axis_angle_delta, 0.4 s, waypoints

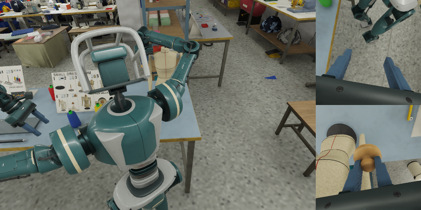R 495 -387 354, 23 -10 -97, 44 90 1, 24. L 277 279 355, -26 -37 -89, -80 59 -1, 62. Base. Camera -486 180 906, 65 -43 -63, -59 -81 -5

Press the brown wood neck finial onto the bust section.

right position: 0.7 -12.1 8.6; rotation: -0.04 0.07 -1.00 6.1; gripper: 0.0
left position: 0.0 0.0 0.0
base: 0.0 0.0 0.0
